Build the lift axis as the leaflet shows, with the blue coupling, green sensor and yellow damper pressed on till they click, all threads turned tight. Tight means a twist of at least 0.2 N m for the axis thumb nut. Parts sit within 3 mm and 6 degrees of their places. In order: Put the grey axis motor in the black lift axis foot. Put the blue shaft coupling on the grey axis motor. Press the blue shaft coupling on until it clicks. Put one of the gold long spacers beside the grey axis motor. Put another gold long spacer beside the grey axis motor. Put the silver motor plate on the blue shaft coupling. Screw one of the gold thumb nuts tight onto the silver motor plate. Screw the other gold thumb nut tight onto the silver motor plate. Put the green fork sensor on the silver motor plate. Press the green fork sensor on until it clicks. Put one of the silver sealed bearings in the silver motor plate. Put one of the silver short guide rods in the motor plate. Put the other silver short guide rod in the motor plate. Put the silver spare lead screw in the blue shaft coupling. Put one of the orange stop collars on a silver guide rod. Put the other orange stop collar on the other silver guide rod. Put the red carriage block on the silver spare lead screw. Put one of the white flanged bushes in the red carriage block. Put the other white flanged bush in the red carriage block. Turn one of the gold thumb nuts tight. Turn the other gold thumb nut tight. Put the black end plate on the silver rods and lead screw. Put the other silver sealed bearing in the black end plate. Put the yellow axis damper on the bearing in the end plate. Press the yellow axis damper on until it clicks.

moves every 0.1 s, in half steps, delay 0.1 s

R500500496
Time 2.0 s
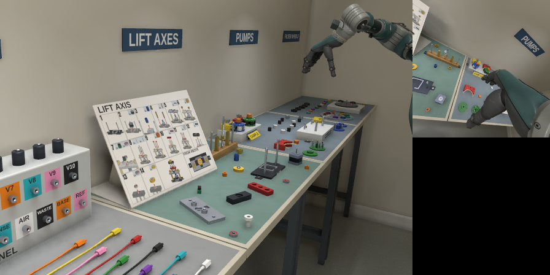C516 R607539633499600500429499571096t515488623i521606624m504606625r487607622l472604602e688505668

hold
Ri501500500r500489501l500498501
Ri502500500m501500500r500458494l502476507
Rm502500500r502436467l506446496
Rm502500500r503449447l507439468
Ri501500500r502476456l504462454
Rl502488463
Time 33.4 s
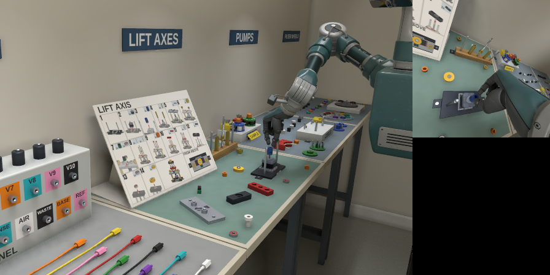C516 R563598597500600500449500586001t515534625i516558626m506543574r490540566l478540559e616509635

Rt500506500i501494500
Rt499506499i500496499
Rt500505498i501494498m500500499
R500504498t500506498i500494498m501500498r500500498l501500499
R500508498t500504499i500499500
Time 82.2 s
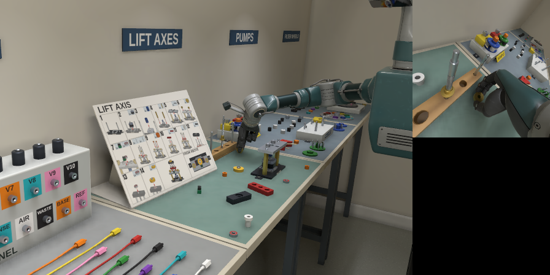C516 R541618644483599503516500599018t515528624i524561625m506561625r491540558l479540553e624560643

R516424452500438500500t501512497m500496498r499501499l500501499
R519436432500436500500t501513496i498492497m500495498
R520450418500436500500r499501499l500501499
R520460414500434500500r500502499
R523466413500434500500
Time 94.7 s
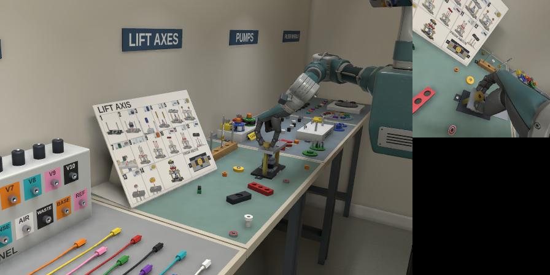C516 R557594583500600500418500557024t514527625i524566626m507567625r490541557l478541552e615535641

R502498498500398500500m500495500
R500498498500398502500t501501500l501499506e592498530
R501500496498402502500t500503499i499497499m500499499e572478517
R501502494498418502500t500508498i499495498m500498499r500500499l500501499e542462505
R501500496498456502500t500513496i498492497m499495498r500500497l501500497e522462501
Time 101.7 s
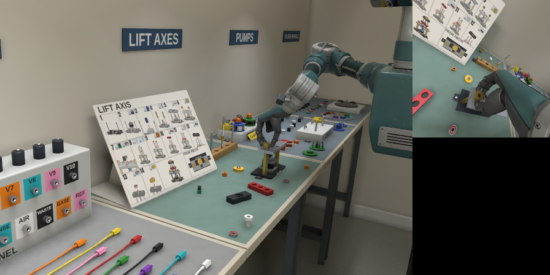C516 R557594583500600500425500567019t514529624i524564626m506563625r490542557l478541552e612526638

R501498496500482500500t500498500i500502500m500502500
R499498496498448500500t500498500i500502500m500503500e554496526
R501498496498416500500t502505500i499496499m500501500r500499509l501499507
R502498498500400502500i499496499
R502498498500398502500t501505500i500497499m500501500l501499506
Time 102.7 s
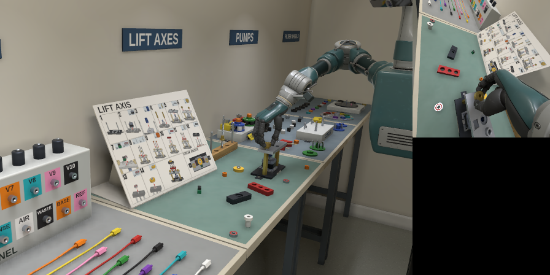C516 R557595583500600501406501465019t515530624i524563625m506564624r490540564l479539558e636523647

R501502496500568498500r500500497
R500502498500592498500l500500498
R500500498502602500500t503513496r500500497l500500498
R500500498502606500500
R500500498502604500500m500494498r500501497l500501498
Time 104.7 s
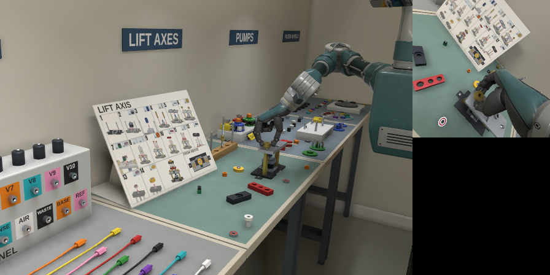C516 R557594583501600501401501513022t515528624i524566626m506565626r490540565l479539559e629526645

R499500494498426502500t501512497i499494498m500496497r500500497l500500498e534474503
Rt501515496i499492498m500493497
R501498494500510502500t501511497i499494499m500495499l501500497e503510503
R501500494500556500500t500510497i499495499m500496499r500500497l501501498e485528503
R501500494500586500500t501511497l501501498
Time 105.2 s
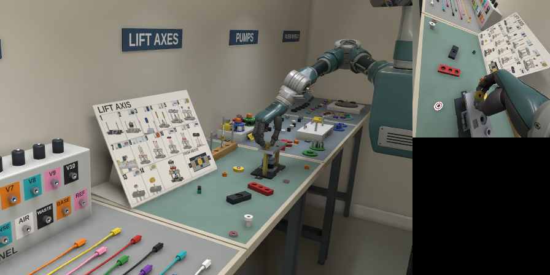C516 R557595583501600501405501468018t515530624i524564625m506564625r490540563l479539557e636523647

R499500496500600500500t502512496i499494498m500494497r500500497l500500498
R499500496502606500500t503513496r500500497l500500498
R499500496502608500500l500500498
R499498496502588500500r500501497l500501498
R501498496502550500500l500501498
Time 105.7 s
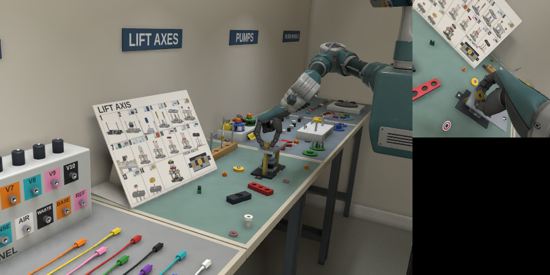C516 R557595583501600499413501549018t514531624i524564625m507564625r490540559l479540554e618526641

hold
hold
Rt503508498i499496499m499496499r500501499l500501499
Rt501505499i500498499m500498499
R499498496500498500500t500501500i500499500m500499500r500500501l500500501
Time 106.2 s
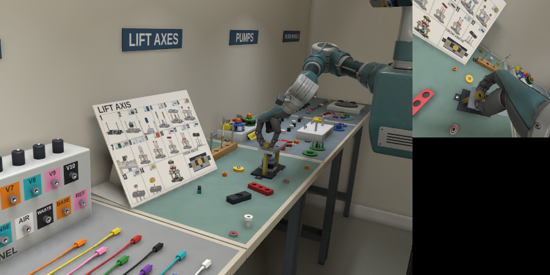C516 R557595583501600500425501567018t515531624i524564625m506564625r490541557l478541552e612526638

Rt499499500i500501500m501501500r500499501l500499501
R500496498500498500500t500499500i500501500m500501500
R500496498500480500500t500498500i500502500m500502500e522494511
R500496498500444500500t500498500i500503500m500503500
R500496498500414502500t501500500i500496500m500500501r500499509l501498507
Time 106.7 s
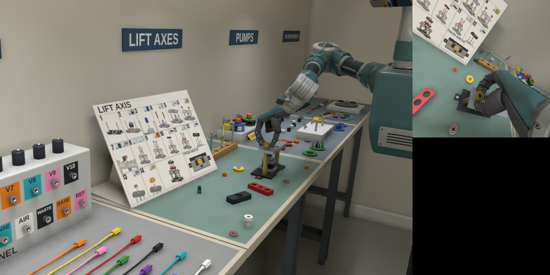C516 R557594583501600500422501562023t514528624i524566625m506566625r490541557l478541552e614526639

R502496498500400502500t501500500m500500501
R502498498499398504500m499500500l501499506e595500533
R500502498498404502500i499500500m500499499e573488520
R501502496498416502500t500506499i499497499m500496499r500501499e546474506
R498500498498450502500t501511497i499494498m500494498r500500497l500500498
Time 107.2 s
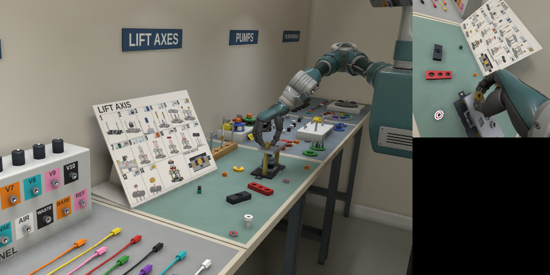C516 R557594583501600501401501485023t515528624i524564626m506567625r490540566l479539559e634525647

R498500498500492502500t501514496i499493498m500493498
R500500498500538500500t500511497i499495498m500496498r500500497l501500497e491524502
R501500496500572500500t500513496i499494498m500496498r500500497l501501497
R500500498500592500500t501512497r500500497
R498500498502600500500r500500497l500500498
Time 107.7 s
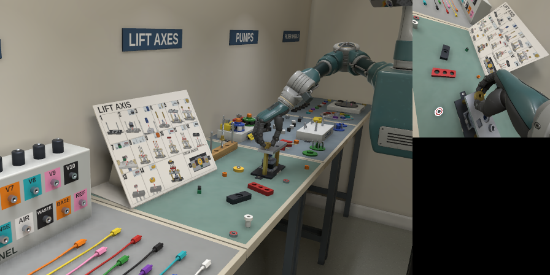C516 R557595583500600500401500489018t515530624i524563625m506564624r490540562l479539556e634526647

R499500496502604500500m500495499r500500497l500500498
R498500498502602500500
R500498498502570500500r500501498l500501498
R500498498502530498500
hold
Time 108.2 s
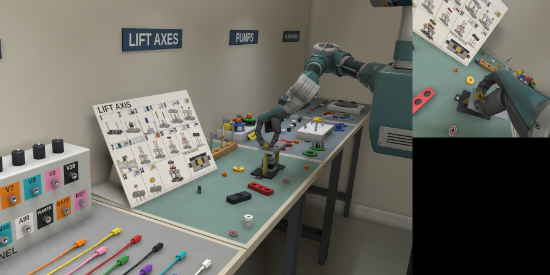C516 R557595583499600500424499565018t514530624i524562625m507564625r491540558l479540553e613527638

Rt503513497i499495499m499495498r499501499l500501499
Rt502510497i499496499m499496498
Rt500504499i500498499m500498499r500500499
R500500498500498500500t499499500i500500499m501501500r501499501l500499501
R500498498t499499500i500501500m501502500
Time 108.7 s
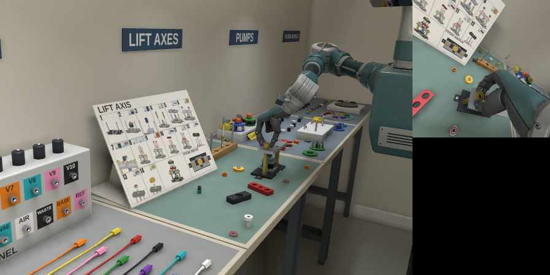C516 R557595583500600500426500567019t515529624i524563625m506564625r490541557l478541552e612526638

R503496497500492500500t499498500i500502500m500502500
R503498497500462500500t500498500i500503500m500503500e541492521
R502498498500426500500t501500500i500500501m500498500r499500508l501499507
R504498499498404500500i500498501m500496501
R504498499498398500500
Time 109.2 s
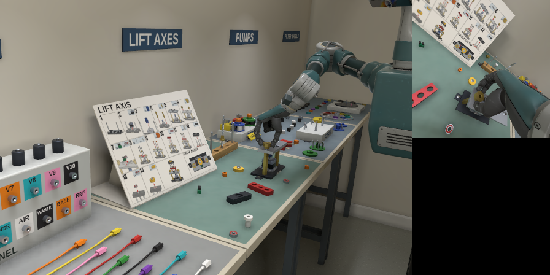C516 R557594583500600500411500545024t515526624i524566625m507567625r491540560l478540554e619525642

R501500496498402502500i500499500m499500500l500500502e582496526
R501504494498408502500t500506499i499496499m500498499r500500499l500500499e559478513
R501502494500430502500t501511498i499494498m500496498r500500497l500500497e532474503
Rt501514496i498492497m500494497
R501500496500510500500i499493498r500500497l501500497e503512505
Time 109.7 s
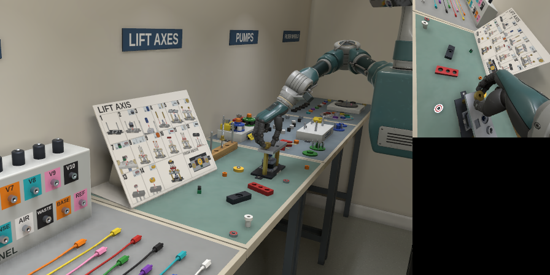C516 R557595583500600501405501468019t515530624i524564626m506564625r490540565l479539558e636523647

R501500496500552500500t500513496i499492498m500493497r500500497e484528501
R501500496500580500500m500493498l501501498
R501500496500596500500r500500497l500500498
R501500496502604500500t502512497l500500498
R499500496502606500500r500501497l500500498e397492455
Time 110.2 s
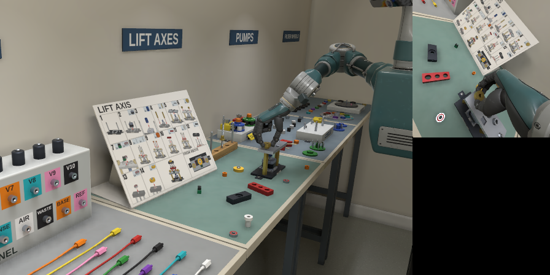C516 R557595583500600500401501512018t514531624i524563625m506564625r490540560l479540555e629526646

R501500496502590498500
R501498496502552498500
Rt503513496i499494498r500501498l500501499
hold
hold
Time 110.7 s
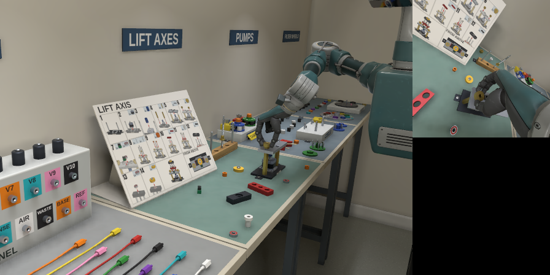C516 R557595583500600500425500566018t515530624i524563625m506564625r490541557l479540552e612525638

Rt501508498i499496499m500496498
R500498498500498500500t500501500i500499500m500499500r500500501
Rt499499500i500501500m500501500
R500496498500490500500t499498500i500501500m500502500
R501496496500460500500t499498500i500502500m500502500
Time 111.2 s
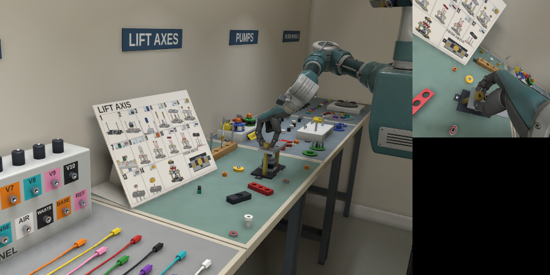C516 R557595583500600500424500565021t515529624i525564626m506565626r490541557l478541552e613525638

R502496498500424500500t501502500i499498500m500498500r500499509l501498508
R504498499500404500500t501508499i499495499m500495499r500499507l501498507
R502498498500398502500t502514497i498492498m500492497r499500503l500500503e600506540
R501500496498404502500t501514496i498491497r500500497l500500497
R501502496498412502500t500513496i498490497m499493497r500500497l501500497e557484512
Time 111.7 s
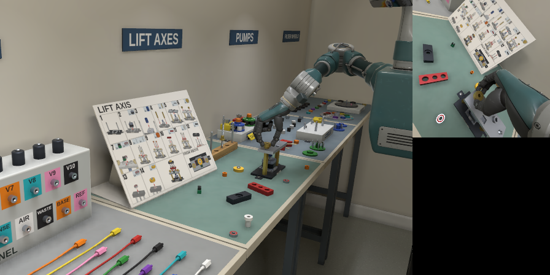C516 R557594583500600501400500500019t516530624i524564626m507564625r490541563l479540557e630526646

R501502496498434502500r500500497l501501498
R501502496500470502500r500500497l501501498
R501502496500512500500l500500498e501518504
R501502496500554498500i499492498r500501497l500500498
R501504496500584498500
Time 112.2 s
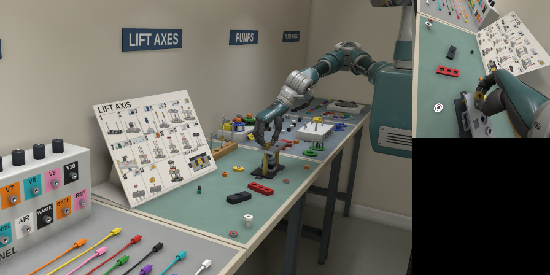C516 R557595583501600500402501480018t514530624i524563625m505564625r490541558l479540553e636526647

R501502496502600500500
R501502496502606500500r499501499l500501499
R500502498502608500500
R500502498502590498500
R500502498502550498500r500501499l500501499
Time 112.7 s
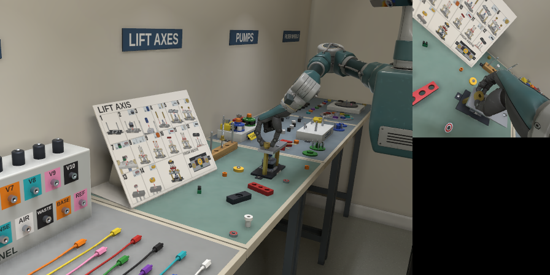C516 R557595583500600499417500556018t514530624i524563626m505564625r490542557l478541552e619527642

hold
hold
R502502498502502500500
hold
hold
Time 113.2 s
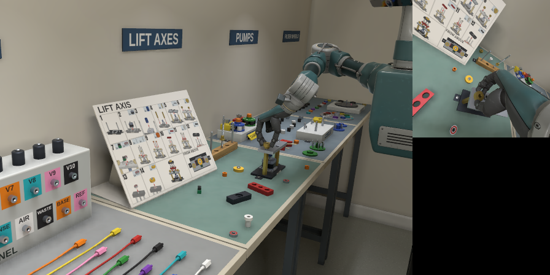C516 R557595583500600500425500567018t514530624i524563626m505564625r490543556l478542551e612527638

R502502498500500500500t501508498i499496499m500497499
R502500498500498500500t500501500i500499500m500499500
Rt500499500i500501500m500501500
R500500498500492500500t500498500i500501500m500502500
R500498498500460500500t500498500i500502500m500502500
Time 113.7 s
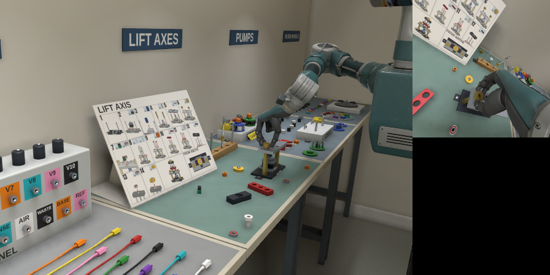C516 R557594583500600500424500566021t514529624i524565626m506565625r490543556l478542551e613527638

R502496498500424500500t501502500i499497499m501499500r500498510l501497509
R502496498500402500500t501508499i499495499m501496499r500498509l501497508
R502498498500398502500t502513497i499492498m500494498r500499504l501499504e597506535
R501500496498404502500t501514496i499490497m500493497r500500497l501500498e582494526
R501502496498412502500m500494498r500500497e557484512
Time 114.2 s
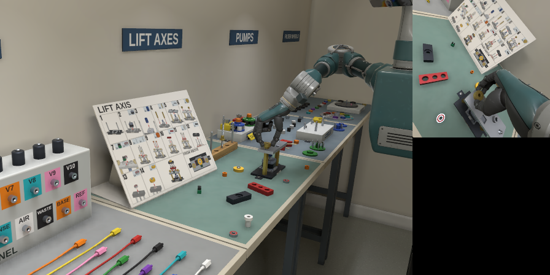C516 R558594583501600501400501501019t515531624i524565626m506565625r490541563l479539557e630528646

R499502496500434502500i498490497m500494498r500500497l500500498
Rr500500497l500500498
R501502496500512500500l500501498e503516505
R501502496500554500500e484528501
R501502496500586500500t503513496i499492498r500501498l500501498
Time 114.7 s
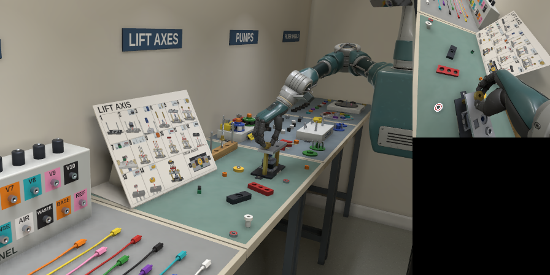C516 R557595583500600501404501473018t513531624i524563625m506564625r490541559l479540554e637526648

R500502498500602500500
R500502498502606500500
R500502498502606500500r500501499l500501499
R501500496502588500500
R500500498502550500500
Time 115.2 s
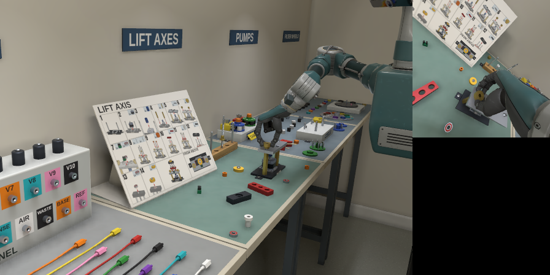C516 R557595583500600500417501556018t514531624i524563625m506564625r490542557l478541552e619529642

R500500498502518500500
hold
hold
Rt502507498i499495499m500497499
R500500498500498500500t500501500i500499500m500499500
Rt500499500i500501500m500501500
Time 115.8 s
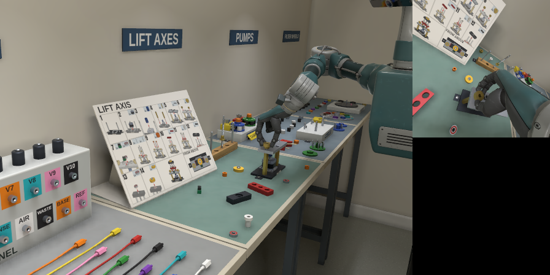C516 R557595583500600500425500566019t514530624i524563626m506564625r490542556l478541551e612529639

R500498498500492500500t500499500i500502500m500502500
R501498496500460500500t500498500i500503500m500503500e539494519
R500498498500424500500t502502500i499497499m500499500r500498510l501498508
R502498498500404500500t502508499i499494499m500496499r500498508l501498507
R500498498500398502500t502513497i499491498m500493498r500500503l500499503
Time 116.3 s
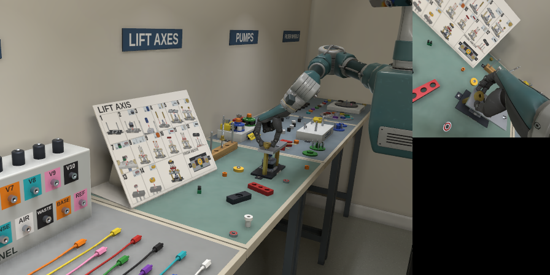C516 R557595583501600500407501536022t514528624i524565625m506566625r490540561l479540555e620528643

R500500498498400502500t501514496i499491498m500494498r500500497l500500498e583496524
R501502496498406502500e559466511
R499502496497436503500r500500497l501501498e531460500
R498500498499476504500r500500497l501501498
R501502496500526500500l501501498e497518503
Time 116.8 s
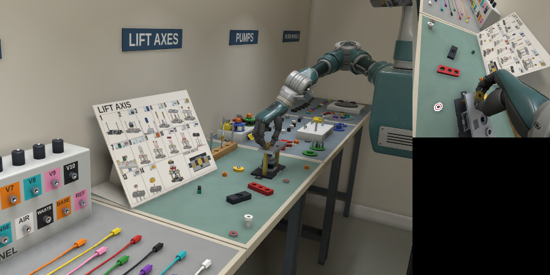C516 R557595583500600500406500465018t515530624i524563625m506563624r490540560l479540555e637524647

R501504496500566498500r499501498l500500498
R501502496500592498500
R500502498502602500500
R498502498502606500500r500501498l500501499
R498502498502606500500
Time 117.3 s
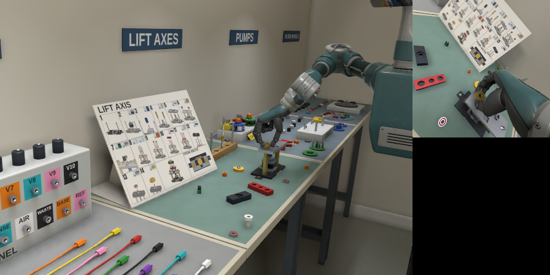C516 R557595583500600500404500529018t513530624i525563625m507564624r490541558l479540552e627527645

R500502498502578500500
R500502498502538500500
hold
hold
Rt504512497i498494498r500501500
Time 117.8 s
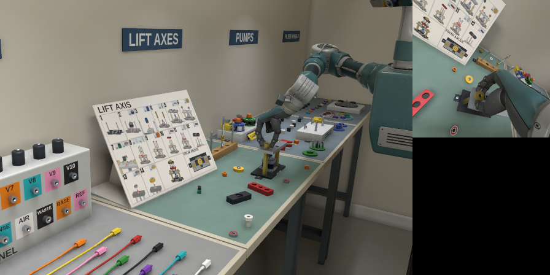C516 R557595583500600500426500567018t513530624i524562625m507564624r490542556l478541551e612527638

R500500498500498498500t502505499i499497499m500498499
Rt499500500i501500500m500501500r500499500
R500498498500492500500t499499500i500501500r500499500
R500498498500460500500t499499500i500502500m500502500
R500496498500424500500t502502500i499498500m500500501r500499510l501498508
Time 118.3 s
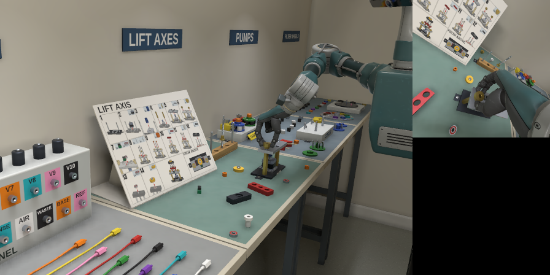C516 R557595583500600500422500562021t513528624i525564626m507565625r490541556l478541551e613527639

R502496498500404502500t503508499i499495499m500497500r500499508l501498507e599500544
R502498498500398502500t503514497i498492498m499494499r500500503l500499503
R500500498500402502500t500515496i498492498m499494498r500500497l500500498
R500502498498410502500i498490497m500494498r500500497e559488513
R498502498498434502500r500500497l501501498
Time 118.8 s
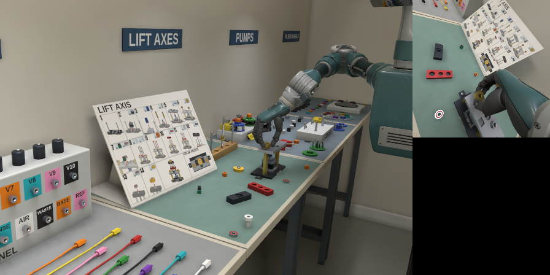C516 R557595583501600501401501485018t516530624i524563626m506564625r490540561l479539556e633527647

R498502500498472502500t499513496r500500497l501501498
R500502498500516500500t498514496l500501498e500516502
R500502498500558498500i499492498r500501497l500500498e480528500
R500504498502588500500
R498502498502602500500t501514496l500501498
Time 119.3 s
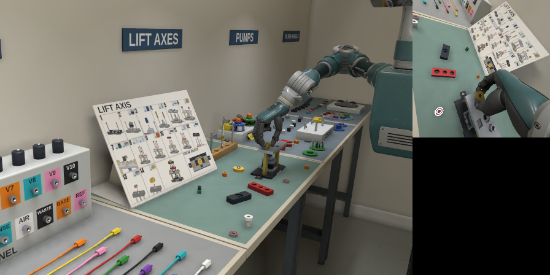C516 R557595583501600500401501489018t513530624i524562626m507564625r490541558l479540553e635528648

R498502498502606500500
R498504500502608500500r499501499e394498453
R500502500502586500500
R500502498502546500500
hold
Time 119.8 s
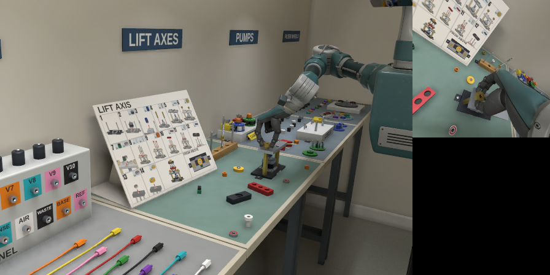C516 R557595583500600500424500565018t513529624i524561626m507564625r490542556l478542551e614529639

R502502500
hold
R501500496500500500500
hold
hold
hold
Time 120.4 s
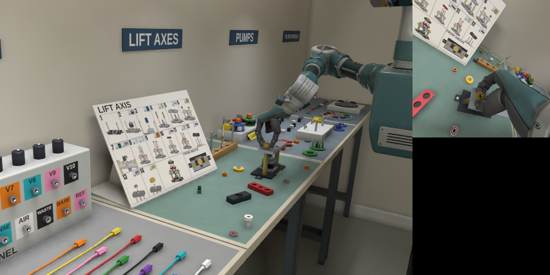C516 R557595583500600500425500566018t513530624i524561626m507564625r490542556l478542551e612529638

R501500496
hold
Rt503515496r500501500
hold
Rt502510497i499495498m500496498
R502500498t500503500i500499500m500499500r500499500
R502502500502500498500t500499500i500501500m500501500
R502500500502498498500t500498500i500501500m500501500
R500500500500488500500t500498500i500502500m500502500
R502498500498456500500t500498500i500502500m500503500
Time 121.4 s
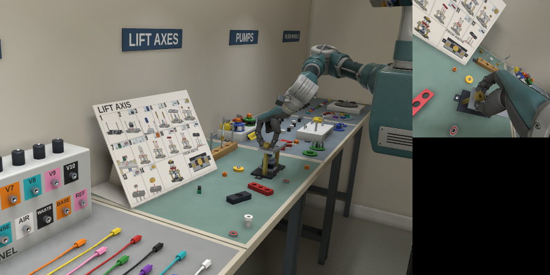C516 R557595583500600501425500566021t513528624i524563626m507566625r490542556l478541551e612528638

R502496498500422500500t502501500i499498500m500497500r500499510l501498508
R502494498500402502500i499498500m500495500
R501496496498396502500r500499508
R501500496498400502500i500497499m500499500e581496523
R501504494498408502500t501507499i499493498m500498499r500500499e552462507
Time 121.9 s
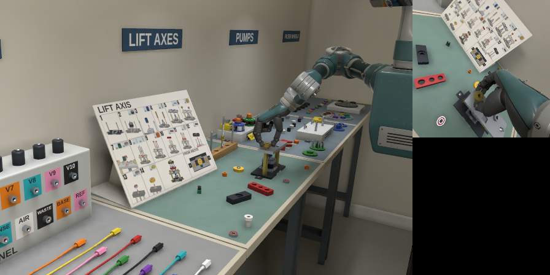C516 R557595584501600501400501508022t514528624i524565626m507564626r490540566l479539559e630529647

R499502496500440502500t501512497i499491498m499496498r500500497l500500498e525460499
R499500496500480502500t502515496i499490497m499494497
R503500497500528500500r500500497l501500497e497520503
R503500497500568500500m500495498r500500497
R501500496500594500500l501501498
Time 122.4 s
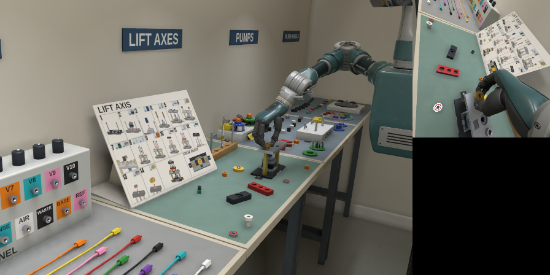C516 R557595583500600501404500472018t514530624i525562626m506563624r490540563l479539557e636525647

R499500496502604500500i498491497m500494498r500500497l500500498
R499500496502606500500
R499500496502604500500r500501497l500500498
R501500496502574500500
hold
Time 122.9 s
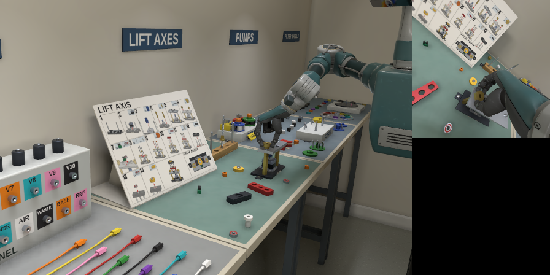C516 R557595583500600500417500556017t513530624i525562625m506563625r490540559l479540554e616528641

Rt505514496r500501498l500501498
hold
Rt504512497i498493498m500495498
Rt501505499i499497499m500498499r500500501l500500501
Rt499500500i500500499m500501500
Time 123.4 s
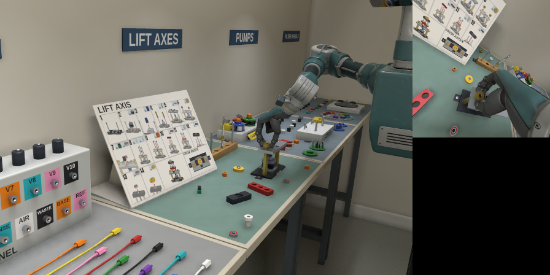C516 R557595583500600500425500567018t514530624i524562625m506563625r490542556l478541551e612528638

R500498498500498500500t499499500i500501500m500501500
R500496498500494500500t500498500i500501500m500502500
R500494498500466500500t500498500i500502500m500502500e537488518
R501494496500430500500t502501500i499498500m500499500r500499507l501498506
R503494497500406500500i499495500m500496500r500499508l501498507
R502496498498398500500
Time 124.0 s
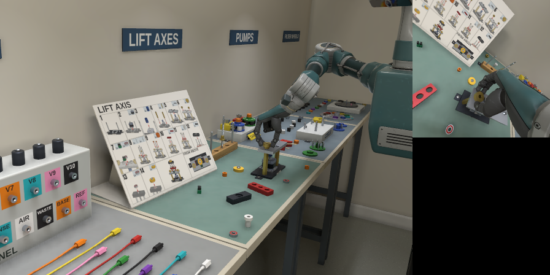C516 R557595583501600501412500547023t513527624i524564625m506566625r491541559l479540554e619526642

R500500498498400502500t501503500i500499500m501500500
R501504496498408502500t501508498i499496498m500499499r500500499l500501499e562490515
R501504496498428502500t501514496i499494497m500497498r500500497l500500497
Rt501514496i498492497m500495498
R501502496500506500500t500514496i499492498m500494498r500500497l501500497
